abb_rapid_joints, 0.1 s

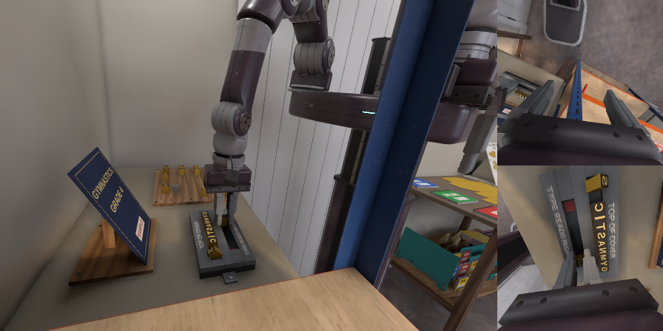R joints -18 46 46 72 1 16 125, 419 -73 891, -1 0 -100, 95 -31 -1, 17. L joints 5 5 20 142 0 14 -5, 269 209 1111, 0 0 -100, 0 100 0, 94. Torso joints 877. Base. Camera 671 307 1166, -60 -74 -30, -79 60 11
T_ROB_R: MoveAbsJ [-17.8,46.4,46.5,71.9,0.5,15.6,125.2], vmax, fine, tool0;
T_ROB_R: g_MoveTo 17.0;
T_ROB_L: MoveAbsJ [5.2,4.5,19.5,142.0,-0.2,13.7,-5.0], vmax, fine, tool0;
T_ROB_L: g_MoveTo 94.0;
Set_torso [876.6];
Set_base [0.0,0.0,0.0];

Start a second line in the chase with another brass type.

T_ROB_R: MoveAbsJ [-17.8,46.4,46.4,71.8,0.5,15.7,125.2], vmax, fine, tool0;
T_ROB_R: g_MoveTo 32.0;
